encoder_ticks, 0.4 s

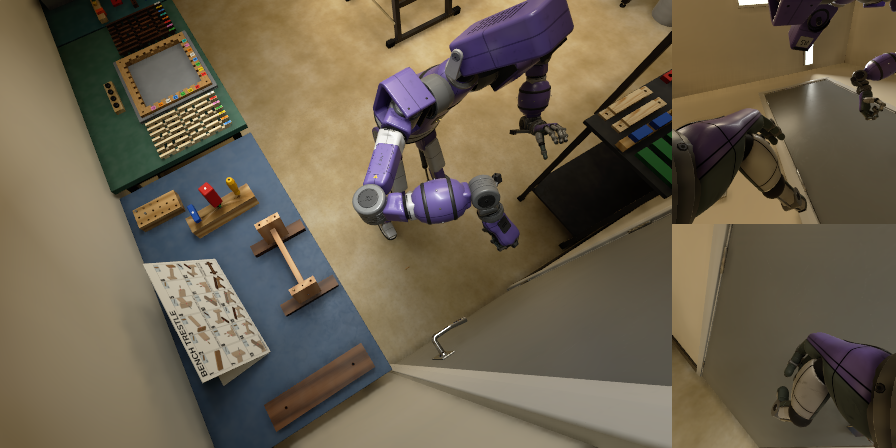R joints 102 57 -66 119 67 -80 45, 500 -170 1092, 0 0 -100, 97 26 0, 9, tips 18 30 106, 18 64 108, 6 44 74, -10 40 67. L joints 4 63 -39 84 44 93 3, 336 324 931, 87 -48 0, 3 4 -100, 87, tips 15 4 124, 21 -98 125, 4 -98 125, -12 -98 122. Torso joints 461. Base. Camera 563 -699 2111, -34 15 -93, 54 84 -6
3210,2699,1300,3406,2805,1139,2558,9,18,30,106,18,64,108,6,44,74,-10,40,67,2090,2770,1606,3008,2546,3104,2083,87,15,4,124,21,-98,125,4,-98,125,-12,-98,122,461,0,0,2048

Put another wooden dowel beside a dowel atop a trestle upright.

3209,2700,1301,3407,2805,1140,2557,9,18,30,106,18,64,108,6,44,74,-10,39,66,2090,2770,1606,3009,2546,3104,2082,87,15,5,124,21,-98,125,4,-99,125,-12,-98,122,461,-9,31,2100
